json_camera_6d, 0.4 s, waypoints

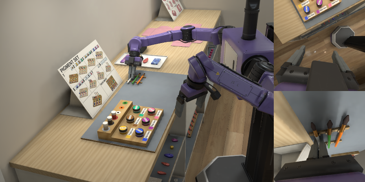R -34 -87 1900, -14 99 -5, 94 12 -33, 8. L 199 66 1186, -8 74 67, 84 -31 44, 94. Base. Camera 885, -6 -87 -49
{"right": {"position": [-0.034, -0.087, 1.900], "rotation": [0.319, 0.093, 0.943, 0.937, 0.116, -0.328], "gripper": 0.008}, "left": {"position": [0.199, 0.066, 1.186], "rotation": [-0.536, -0.597, 0.597, 0.841, -0.314, 0.441], "gripper": 0.094}, "base": [0.000, 0.000, 0.000]}

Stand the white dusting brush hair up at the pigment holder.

{"right": {"position": [-0.039, -0.115, 1.874], "rotation": [0.002, 0.022, 1.000, 0.972, 0.235, -0.007], "gripper": 0.005}, "left": {"position": [0.199, 0.066, 1.186], "rotation": [-0.536, -0.597, 0.597, 0.841, -0.314, 0.441], "gripper": 0.094}, "base": [0.000, 0.000, 0.001]}
